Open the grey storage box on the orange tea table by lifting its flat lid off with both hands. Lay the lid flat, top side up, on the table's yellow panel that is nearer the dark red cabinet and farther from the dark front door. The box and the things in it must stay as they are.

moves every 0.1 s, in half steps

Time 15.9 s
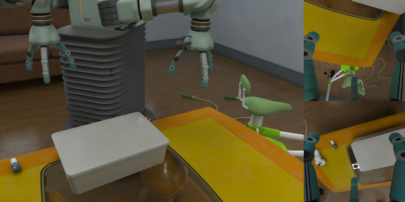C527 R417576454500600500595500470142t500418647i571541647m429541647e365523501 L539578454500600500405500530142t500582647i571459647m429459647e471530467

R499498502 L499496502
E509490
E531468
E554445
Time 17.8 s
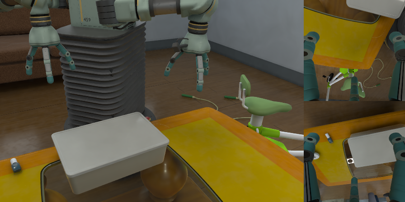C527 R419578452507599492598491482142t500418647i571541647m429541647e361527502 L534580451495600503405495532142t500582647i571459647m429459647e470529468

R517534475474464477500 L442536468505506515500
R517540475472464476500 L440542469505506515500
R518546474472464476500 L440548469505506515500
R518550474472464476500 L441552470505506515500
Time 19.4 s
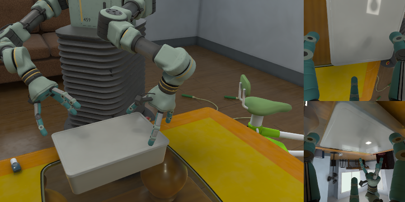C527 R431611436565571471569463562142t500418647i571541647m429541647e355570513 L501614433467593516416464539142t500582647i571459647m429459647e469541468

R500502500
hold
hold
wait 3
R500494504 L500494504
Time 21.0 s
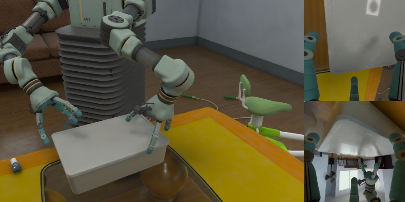C527 R431619436566569471567463564142t500418647i571541647m429541647e358574514 L501623433466593516416463539142t500582647i571459647m429459647e471546469

R517528499500500500500 L484528507
R525512497 L472512509500502500500
R537504497500502500500 L463502508500502500500
R541498497500506500500 L457498509500504500500
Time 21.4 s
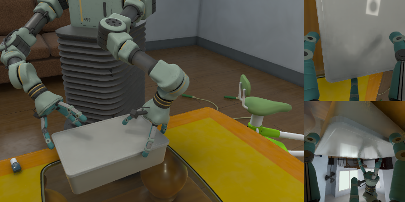C527 R435622435566569471567463564142t500418647i571541647m429541647e361576513 L497626434466593517416462540142t500582647i571459647m429459646e468548470

R540496499500508500500 L458498508500506500500
R532496501 L469496505500506500500
L476496505m503504502
R517492503t500507503i495500502 L485494502i497506502m506508504
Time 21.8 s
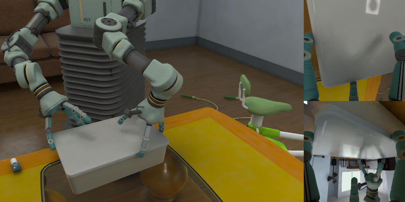C527 R438622434564570469570464561142t500411644i576541644m429541647e364576513 L493626435467593517417463541142t500582647i573452644m423452643e465548471

R512490503t500509504i493500503 L487492502i496508503m508510505
R511486504t500511504i492499503 L489488503i495509504m510512506
R510480503t500512505i490499504 L489482503i495510504m511513507
R504470505t500514505i489499504 L495472501i495511504m513514507
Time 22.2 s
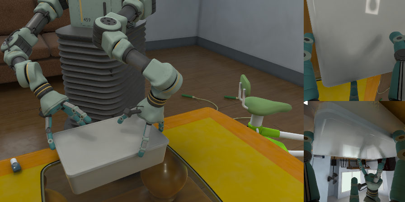C527 R438622434564571469570464561142t500411644i577541644m429541647e364576512 L493625435467593518417463541142t500582647i573453644m422454643e464548471

R501460505498496496500t500515506i488499504 L499462502499500502500i494512505m515514508
R497452505t500516506i487499505 L504454500i494513505m516514508
R497452505497496498500t500517506i486498505 L506452501499498502500i494513505m518514508
R500462504t500517506 L502462501i493512504m519512507
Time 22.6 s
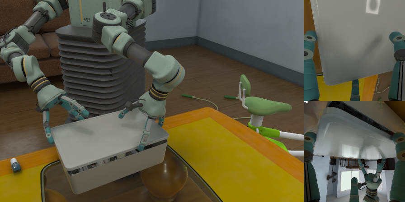C527 R437617434564570469569465563142t500415645i574544645m429541647e361573512 L494620435467593517416463541142t500582647i573458646m423459645e464544470

Rt500516505i487495505 L499476502m519511507
Rt500516505i487493505 Li491509504m519510507
Ri487492505 Lm519509507
Rt500516505i486491506 Li490507504m520509507
R509494505502498497500i486490506 Lm520508507
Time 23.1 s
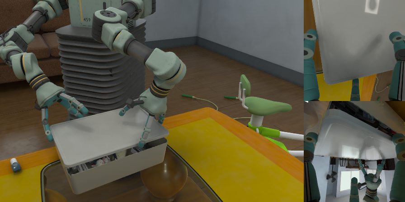C527 R436614434564570468569465563142t500417646i573545645m429541647e360572512 L495617435467593517416463540142t500582647i574462646m426461646e464542470

Ri486489506 Li489506504m521508506
Li488506504m521507506
Rt500517505i486489506 Li487505504m522507506
Ri485489505
Ri485489505 Li486505505m522508506e504492498
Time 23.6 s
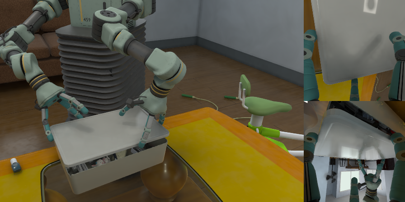C527 R436614434564571469569465563142t500417646i572543646m429541647e360572512 L495617435467593517416463540142t500582647i575460645m427459646e464542470

Rt500517505i485489505 Li485505505e508478495
Rt500518505 Li484505505m522509506e515464490
R508492502i486489505 Li484506505m522509506e517452491
Li484507505m522510506e522446490
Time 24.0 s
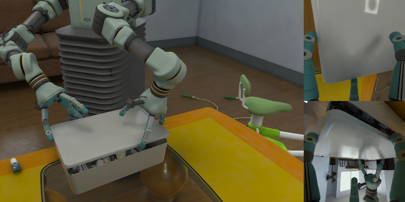C527 R436615434564571469569465563142t500417646i571542646m429541647e360572512 L495617435467593517416463540142t500582647i573458646m428458646e466538469

hold
Re500484493 Li484507505
Rt500518505i485489506e494472487 Li484508506
Re490462485 Li484508506m523511507
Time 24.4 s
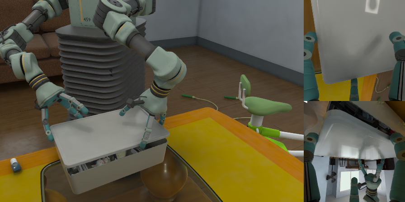C527 R436614434564571469569465563142t500417646i572542646m429541647e360570511 L495617435467593517416463540142t500582647i572458646m428458646e468533468

R512494507i485488506e492464486 L495496504
R521494515499498497500e499476490 L505496515i483509506e505494499
R536494529499496497500e503490495 L521496531499500502500m523512507
R564494550499494497500 L548496557499496502500
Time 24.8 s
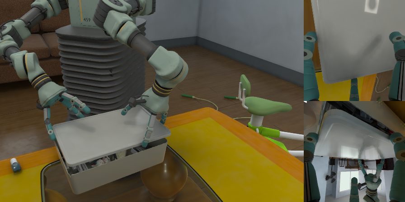C527 R439614436564571470569465564142t500417646i572541646m429541647e358565509 L497617437467593517416463540142t500582647i572458646m428458646e468532468

R587494568499492497500t500519505 L573496581499494502500i483510506
R606494584499490497500 L590496598499492502500m524511506
R612494593500490496500i484488506 L599496608501492503500i482510506
R614494594500488496500 L599496611501492503500
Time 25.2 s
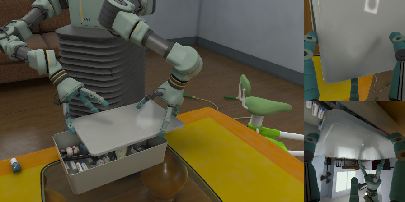C527 R452614447565571472566465566142t500418647i572541646m429541647e360566509 L511617450466593514414463536142t500582647i572459646m428459646e472532467

R616494595500488496500 L599496611501492503500m524511506
R616494595500488496500 L599496611500492500500
R615494597499490497500i484488505 L601496612500492500500
R615494597499490497500e560514489 L600496613500492500500m524511507
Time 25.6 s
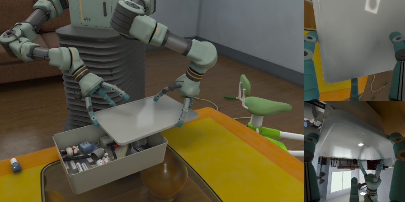C527 R468614461567571476562465570142t500418647i571541647m429541647e366568508 L527617467466593513412464532142t500582647i572459646m429459646e482534465

R615494597499490497500e565510488 L600496613501492503500i481509506
R616494595500488496500e573510488 L600496613501492503500
R614494594500488496500i484489505e580514492 L599496611501492503500
R614494594500490496500 L599496611501492503500
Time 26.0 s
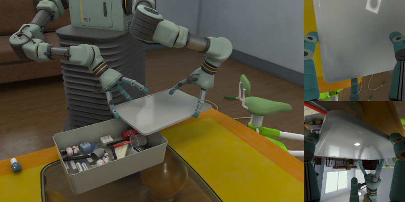C527 R483614472568570479559465573142t500418647i571541647m429541647e376569506 L542617481465593511411463528142t500582647i571459647m429459647e497538465

R615494597499490497500 L598496612501492503500
R615494597499490497500t500518504 L598496612500492500500
R614494594499490497500 L597498611500492500500i482508505
R606500587500490496500e593520511 L588504602
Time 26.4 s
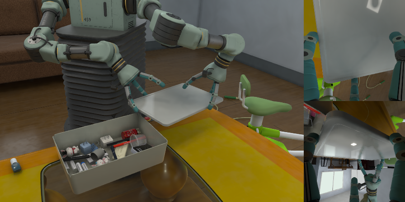C527 R499614486569571482556465575142t500419647i571541646m429541647e389572506 L557617497465593509410463523142t500582647i571459647m428459647e515543468

R594510577500492496500 L577512590501494503500m525510506
R574524560500494496500 L557528569
R553544543t500517505 L539546549
R532570528 L519574527
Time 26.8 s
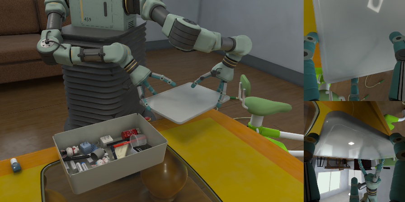C527 R511619496569570485553465577142t500418646i571541646m429541647e399576509 L569622509464593509409463520142t500582647i571458646m429459647e529548473

R517592515499498497500e520556537 L505594515499500502500e515570525
R508604510e514558539 L499606506i482509506
R506602506499498497500i485489506 L498604503
R503586507 L496588502
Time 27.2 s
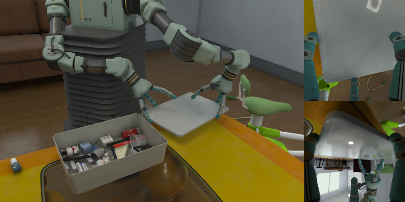C527 R512633497569570485552465577142t500419647i571541647m429541647e402584514 L570635510464593508409463520142t500582647i571459647m430459647e532558477

R503566507 L496568502
R504542505 L495546501
R502524504t500516504 L497528501
R501510503499498497500t500515504i486489505 L503514502499500502500i483509505m523509505
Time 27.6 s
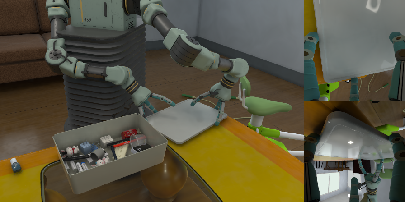C527 R512642497570570485552465578142t500419647i570541647m429541647e402589517 L571645511464593508409463520142t500582647i571459647m430460647e532564479

R496502502 L511504502
R491498504 L520500502m521508505
R484496504t500513504 L523496500502500501500m519507505
R482494503t500511503i489491503 L523494500m516505504
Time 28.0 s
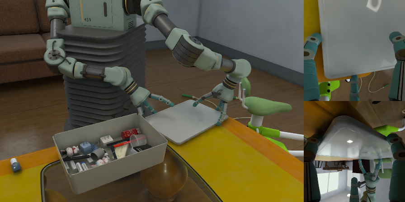C527 R510643497570570486551465578140t500424649i567538649m429541647e401589518 L574645511464593508409463519137t500582647i566462649m438464650e535564481

R483486501501500498500t500509502 L521486501i488506504m512503503
R489470503t500506501i492493502 L515470502i491504503m508501502
R493450503t500502500i495496501e489474479 L505452503i495502502m503500501
R493426508t500499500i498499501 L490432506499506502500i498501500m500499500
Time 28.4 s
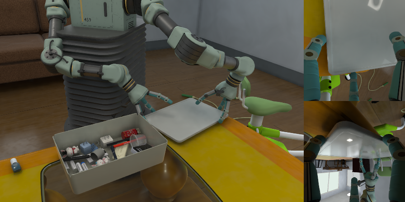C527 R508638497570570486551464578134t500428649i563533650m429541647e398588517 L576641511464593509409463519131t500582647i560464651m443464651e537562481

R489410510t500497499i500501500 L472428511499512502500i501500499m497498499
R484402516t500495499i502503500 L447444522499520502500i504499498m494497498
R478404522t500494498i503504499e475454468 L420466532501526503500i506498498m491497497
R469410521t500493498i506505498 L396486541501530503500i509496497m490497496
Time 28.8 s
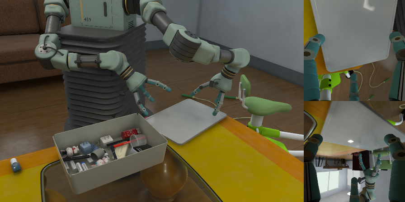C527 R506624499571570486551464578140t500422648i565537649m429541647e395582512 L568634514464592512412462528138t500582647i564463649m436461649e531558477

R457418521i506505497 L381494548502532504500i508496497m492497497
R441428516t500497499 L371498551501534503500
R424438510 L368500554501534503500i503498499m497499499
R404448501e408464487 L367502555501534503500e371550493
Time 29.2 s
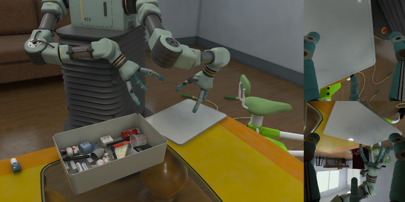C527 R497614502570570486551464578142t500418647i570541647m429541647e387576508 L549634521465592519419461543142t500582647i571459647m430459647e515564473

R394460495e396466494 L366502557503532502500
R403472491e405472499 L367504555503532502500
R425484493e425482504 L367506555502532504500
R454492496 L367510555502534504500
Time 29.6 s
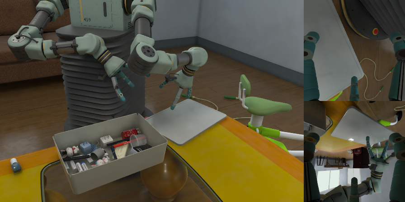C527 R483610500571569486551464578142t500418647i571541647m429541647e373572508 L528635530468591525428459556142t500582647i571459647m429459647e494571474

L373512552502532504500
L397510543502528504500
L428506531501520503500
L459502518
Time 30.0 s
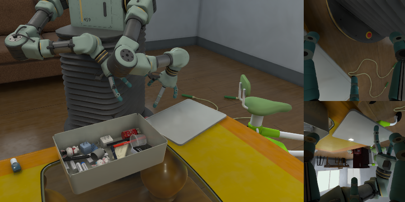C527 R481610500571569486551464578142t500418647i571541647m429541647e370571508 L513637536471591531437458565142t500582647i571459647m429459647e475575478

L480500509500506500500
hold
hold
L499498502
hold
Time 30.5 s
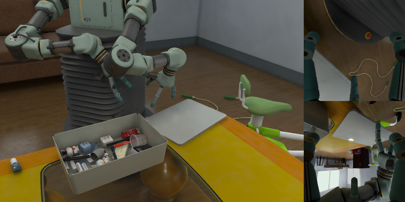C527 R481610500570570486551464578142t500418647i571541647m429541647e370571508 L512637537472591531438458566142t500582647i571459647m429459647e472575479

hold
hold
L498498499
L498500499
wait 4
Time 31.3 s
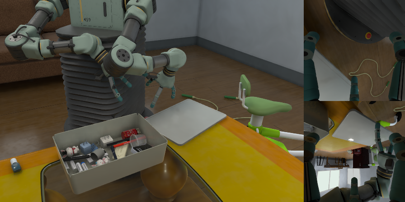C527 R481610500571570486551464578142t500418647i571541647m429541647e370571508 L512637536471591531438458566142t500582647i571459647m429459647e472575479

Le503492495
Le510482487
Le518472481
L497508505
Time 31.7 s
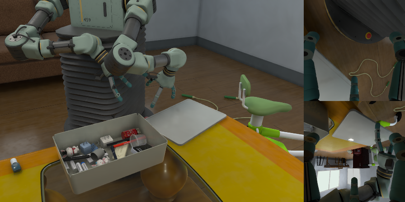C527 R481610500571570486551464578142t500418647i571541647m429541647e370571508 L512637536471591531438458566142t500582647i571459647m429459647e473574477

L491526507500496500500
L495538504
L501540498e509504501
L513532487e513500498
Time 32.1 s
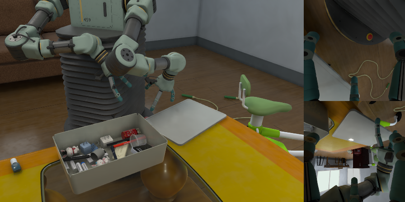C527 R481610500571570486551464578142t500418647i571541647m429541647e370571508 L511643537471590531437457565142t500582647i571459647m429459647e474574477

L521518477e514496497
L525508473
L526500471500504500500
L533498461500508500500
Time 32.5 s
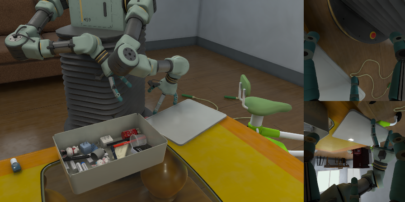C527 R481610500571570486551464578142t500418647i571541647m429541647e370571508 L515645533471590531438457565142t500582647i571459647m429460647e476573476

L543498444500512500500
L552498429498516499500
L559498421498518499500
L561498418500520500500m500499500
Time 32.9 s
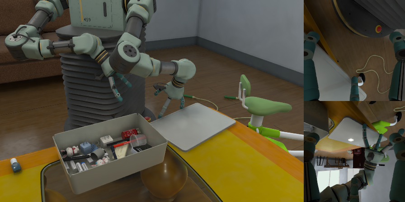C527 R481610500571570486551464578142t500418647i571541647m429541647e370571508 L523645522473591533443457570142t500582647i571459647m429460647e478571475

L562498416500520500500
L563498414500520500500
L563496414498518499500
L562496416498518499500
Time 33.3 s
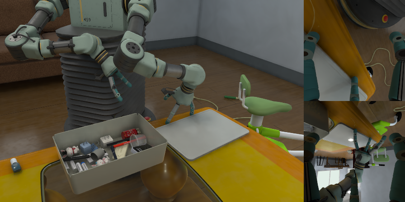C527 R481610500571570486551464578142t500418647i571541647m429541647e370571508 L532645509477590536450457576142t500582647i571459647m429460647e482568473

L560496419498518499500
L551498430498516499500
L539498446500512500500
L525498466500508500500
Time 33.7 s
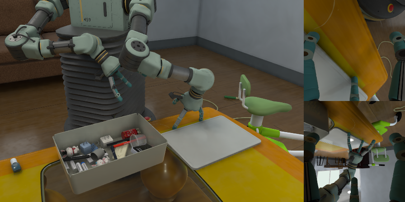C527 R481610500570570486551464578142t500418647i571541647m429541647e370571508 L540645499479590537456457579142t500582647i571459647m429460647e486567472

hold
hold
hold
hold
L498494503
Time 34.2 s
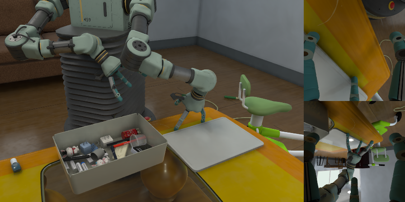C527 R481610500571570486551464578142t500418647i571541647m429541647e370571508 L541645497480590538458457580142t500582647i571459647m429459647e488567472

L497484510
L492464516
L490428517
L490394517
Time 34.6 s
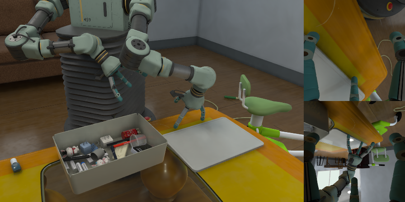C527 R481610500570570486551464578142t500418647i571541647m429541647e370571508 L541642498480590538458457580142t500582647i571459647m429459647e486565471

L489378519
L487380522
L485396528
L483416532
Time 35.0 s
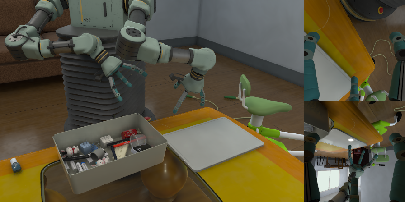C527 R481610500571570486551464578142t500418647i571541647m429541647e370571508 L539623501480591537458458580142t500582647i571459647m429459647e483555468

L484444530
L486466524
hold
hold
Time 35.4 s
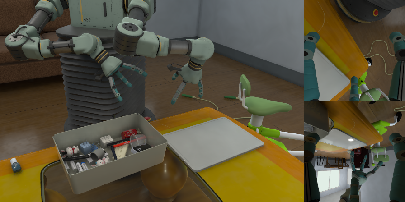C527 R481610500571570486551464578142t500418647i571541647m429541647e370571508 L537617505480591538458458580142t500582647i571459647m429459647e482552468

hold
hold
hold
hold
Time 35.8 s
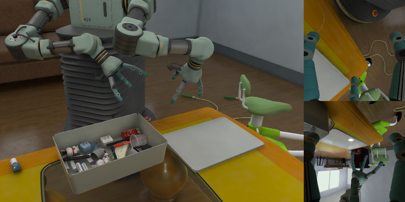C527 R481610500571570486551464578142t500418647i571541647m429541647e370571508 L537616505480590538458457580142t500582647i571459647m429459647e482552468

hold
hold
hold
L501496503
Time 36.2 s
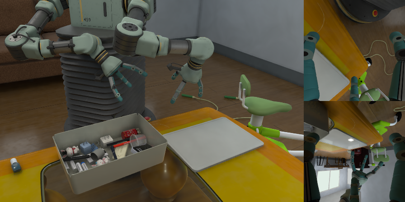C527 R481610500571570486551464578142t500418647i571541647m429541647e370571508 L537616505480590538458457580142t500582647i571459647m429459647e482552468

done
